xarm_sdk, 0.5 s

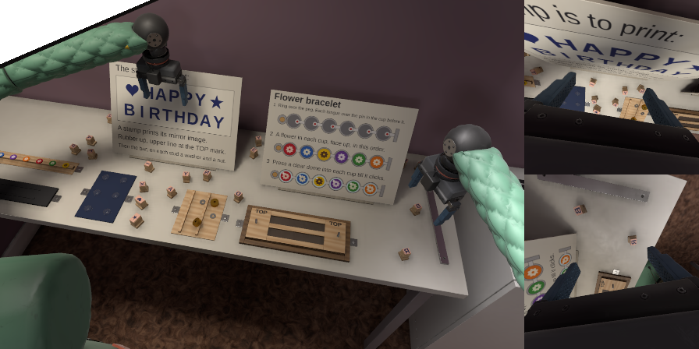R 675 -580 978, 0 3 -100, -87 -50 -1, 110. L 827 184 1025, 0 0 -100, 0 -100 0, 110. Camera 58 -281 1724, 62 13 -78, 24 -97 3
right.set_servo_cartesian([674.8, -580.4, 978.3, -179.3, 1.4, -60.1])
right.set_gripper_position(850)
left.set_servo_cartesian([827.1, 183.8, 1025.4, -179.9, 0.1, 0.0])
left.set_gripper_position(850)

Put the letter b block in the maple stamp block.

right.set_servo_cartesian([686.7, -559.7, 985.9, -179.6, 0.5, -60.1])
left.set_servo_cartesian([827.1, 183.8, 1026.1, -179.9, 0.0, 0.0])
